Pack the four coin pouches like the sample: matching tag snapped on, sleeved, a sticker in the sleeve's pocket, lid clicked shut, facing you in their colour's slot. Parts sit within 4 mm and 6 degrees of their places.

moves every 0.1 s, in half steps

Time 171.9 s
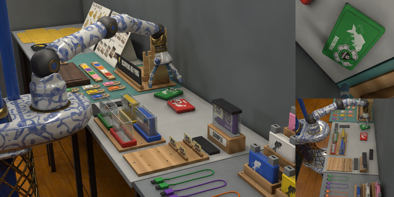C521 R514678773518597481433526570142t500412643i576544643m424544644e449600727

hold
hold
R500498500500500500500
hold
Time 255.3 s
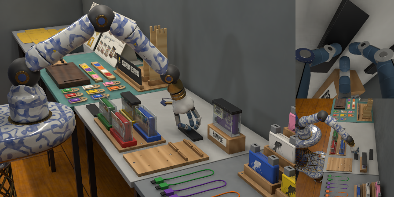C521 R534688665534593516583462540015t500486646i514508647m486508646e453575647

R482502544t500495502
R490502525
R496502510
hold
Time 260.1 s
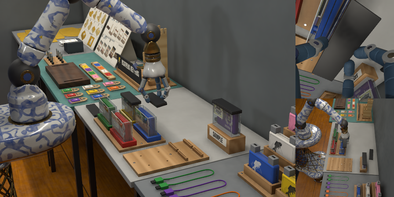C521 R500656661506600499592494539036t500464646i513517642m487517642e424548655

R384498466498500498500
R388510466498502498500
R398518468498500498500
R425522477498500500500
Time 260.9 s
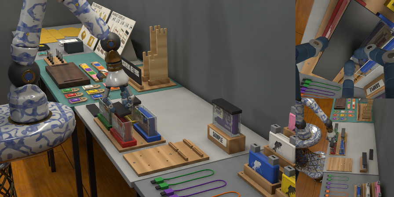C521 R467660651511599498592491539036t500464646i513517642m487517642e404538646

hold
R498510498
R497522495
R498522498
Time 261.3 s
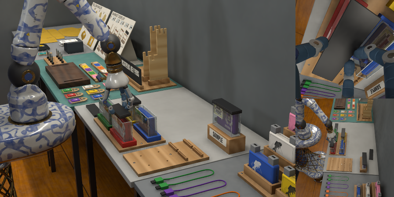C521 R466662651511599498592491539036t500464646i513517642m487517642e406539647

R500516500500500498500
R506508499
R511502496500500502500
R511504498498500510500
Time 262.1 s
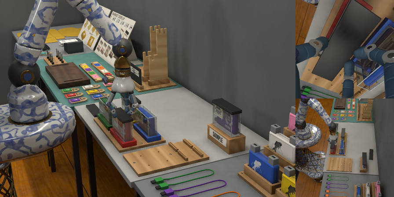C521 R468666650497600496592504539036t500464646i513517642m487517642e417544651

R503504505
R501502504
R501502504
R502506502
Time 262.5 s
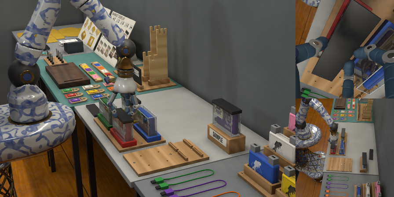C521 R469667651493600496592508539036t500464646i513517642m487517642e419545652

R500512502
R500516502
R500518502i496487496
R502516502
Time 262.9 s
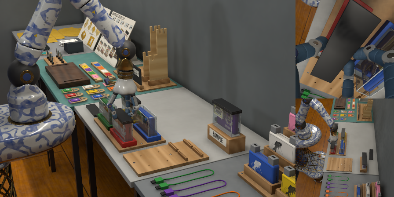C521 R469669651493600496592508539034t500463646i511515640m488515640e420545652

R502516502
hold
Ri497489498m504489498
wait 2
R502508502t500513497i498495499m502495499
R502504502t500501500i500499500m500500499
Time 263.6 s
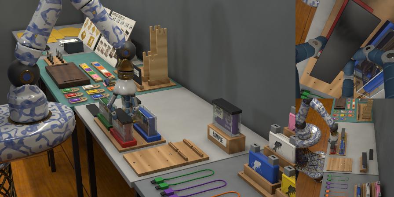C521 R469669651493600496592508539033t500463646i510515640m489515640e420545652

R502500502t500499500i501500500m499500500
R500498502t500499500i502501500m498501500
Rt500499499i503501500m498501500
Rt500499499i503501500m497501500
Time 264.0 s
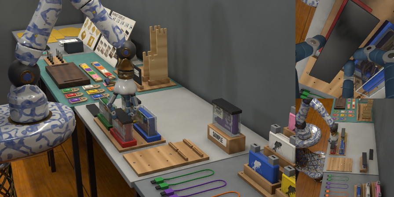C521 R469669651493600496592508539038t500459647i511516640m487516640e420545652

R500498500t500492500i518506505m484505504
Rt500490500i522506506m480506505
Rt500494500i520505505m481505505
Rt500499500i512502502m487503502
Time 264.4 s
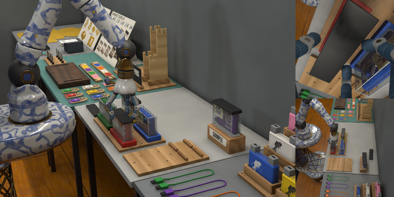C521 R469668651493600496592508539067t500451646i531521645m469521645e419545652

R500486500t500503500i507501501m493501501
R500462500t500504500m496501501
R492458497
R479476490500500502500
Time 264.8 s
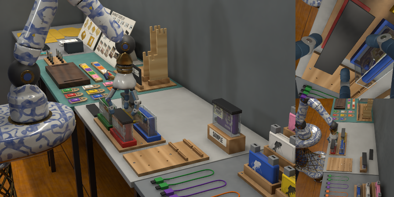C521 R469663651493600496592508539073t500454646i538522646m462523646e415543650

R470492487499500504500
R466502484i501500500
R474508487
R489508496
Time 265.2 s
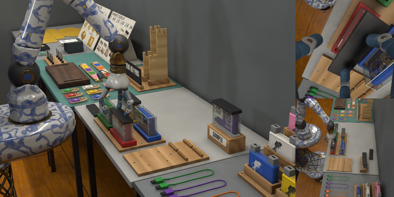C521 R462662648492600496592509539074t500455646i538522646m461523647e411541648

R500510500
R502512500
R500512500
R498516500m499500500e512508512
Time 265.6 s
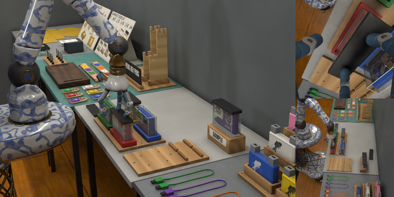C521 R462664648493600496592508539074t500455646i539522646m462522646e412541648

R498518500i500501501
R498520500499500504500m499500501
R498516500i500502502m499501502
R498510500
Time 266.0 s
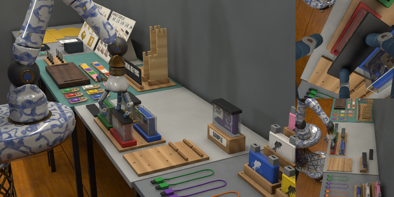C521 R462664648493600497592507539073t500455646i539521645m461522645e412541649

R498504500
R498498500i501503502m499501502
R500492500
R500486500
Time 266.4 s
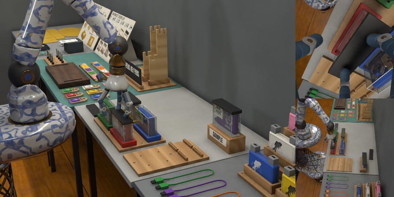C521 R461663648492600496591509539075t500455646i539523647m461523647e411541649

R500486500i500499500m501500500
Ri500499499
Rm501499499
Ri500499499
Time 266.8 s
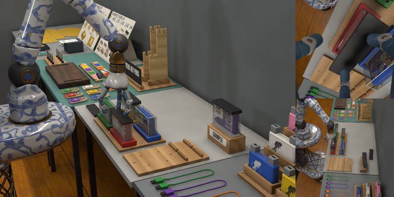C521 R462661648491600496591510539074t500455646i539523647m461523647e410541648

hold
R500488502t500497500i502501500m497502500
R499470506
R489460529500500498500
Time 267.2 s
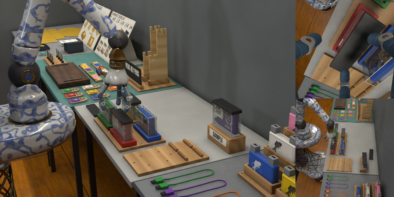C521 R461657649492600496592509539079t500452646i540523647m459524647e408540648

R474462567i501501500
R465470597500500498500
R460482615503500496500
R455492620
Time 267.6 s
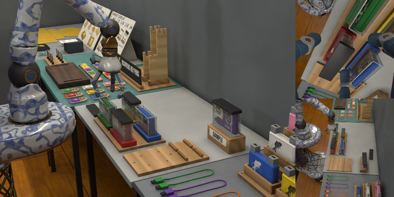C521 R453651672494600497592507539080t500452646i541524647m459524647e399537648

R453500622502500498500
R454508624503500496500
R457516622
R457524620505498497500
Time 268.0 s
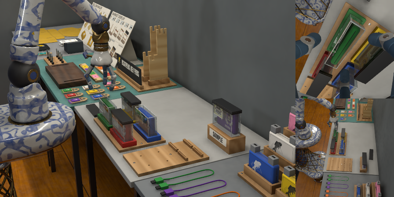C521 R443654699497600497592504539080t500452646i541524647m459524647e399539656

R457532620
R456544616505500497500
R461558611
R465574599503500496500
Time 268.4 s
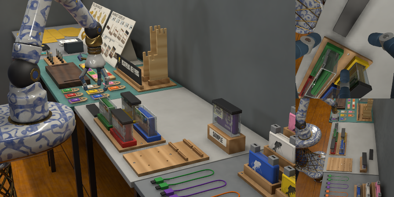C521 R434664724499600498592502540080t500452646i541524647m459524647e402545672

R472590580
R480588555504500499500
R489572527
R497548508
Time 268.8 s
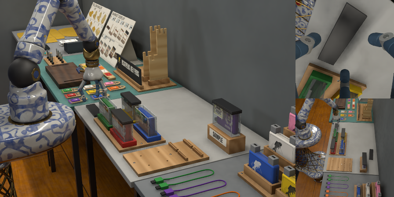C521 R430681734500600499592501540080t500452646i541524647m459524647e405556688

R500520502
hold
hold
hold
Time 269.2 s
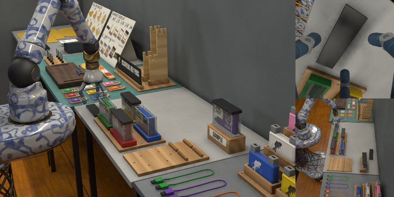C521 R430683734500600500592500540080t500452646i541524647m459524647e406557689

R499488496
R494478489
R480484472
R469498458
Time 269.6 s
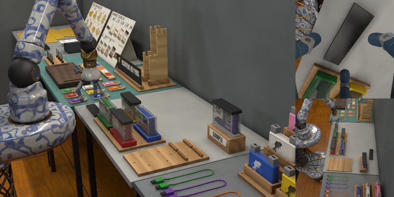C521 R428680731500600500592500540080t500452646i541524647m459524647e404554686

R470508460
R478512472
R490510486
hold
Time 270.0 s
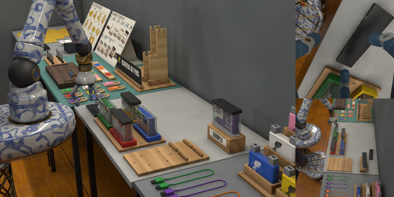C521 R423682725500600500592500540080t500452646i541524647m459524647e402552684

R500500498
hold
R500496500
R503488505
R508482512
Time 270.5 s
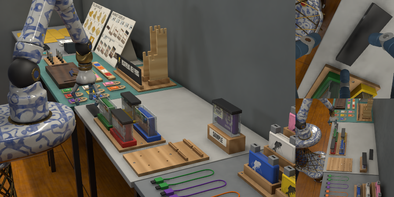C521 R424680725500600500592500540080t500452646i541524647m459524647e402552683

R521490530
R531506544
R529518542
R521520530
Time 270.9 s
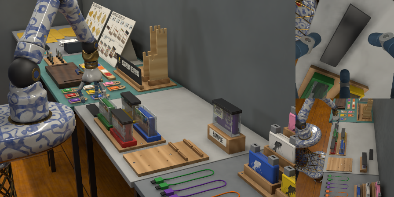C521 R429682734500600500592501540080t500452646i541524647m459524647e405556687

R510512514
R503504505
R500500500
hold
R498498498
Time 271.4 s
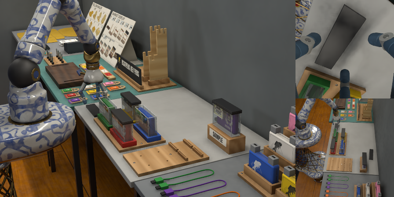C521 R430683735500600500592500540080t500452646i541524647m459524647e406557689

R497486495
R494478489
R481484470
R467498454
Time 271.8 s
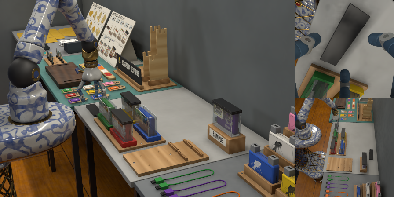C521 R428680731500600500592500540080t500452646i541524647m459524647e404554686

R469508456
R479512470
R491510484
hold
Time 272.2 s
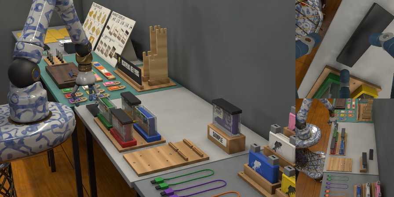C521 R423682725500600500592500540080t500452646i541524647m459524647e402552684

hold
hold
R503488505
R508478512
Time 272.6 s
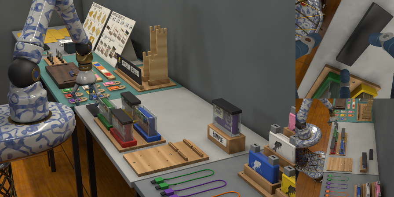C521 R424680725500600500592500540080t500452646i541524647m459524647e402552683

R519488530
R531506546
R531518544
R521520530
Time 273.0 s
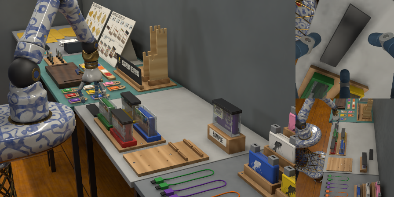C521 R429681733500600500592501540080t500452646i541524647m459524647e405556687

R510512514
R503504505
hold
hold
R504510489
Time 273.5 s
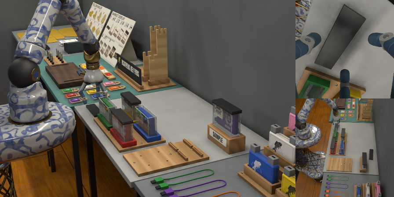C521 R430683735500600500592500540080t500452646i541524647m459524647e406558689

R508520479
R507526485500502498500
R503526494
R500522500500500500500
